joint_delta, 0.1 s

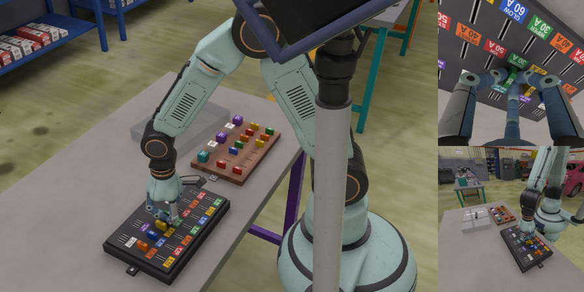R joints -23 18 124 -6 32 -62, 348 152 55, -1 -1 -100, 0 100 -1, 9, tips 0 -14 145, 7 9 143, -7 9 144. Torso joints 289. Base. Camera -170 766 904, 40 -68 -62, -86 -51 0

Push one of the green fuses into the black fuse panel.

R500483498503519496502t500498500i501501500m499500500 B500500500
